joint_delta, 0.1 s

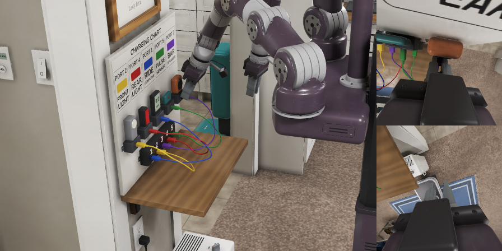R joints 34 2 79 84 46 7 -69, 346 -347 130, 18 -3 -98, -17 -98 -1, 22. L joints -45 67 -3 73 145 -30 -107, 531 -176 169, 39 0 -92, -1 -100 0, 13. Torso joints 911. Base. Camera -162 1501 983, 34 -82 -46, -93 -36 -4

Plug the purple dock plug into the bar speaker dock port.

R499500499501500499501500 L498493507508465511535487 B500500500
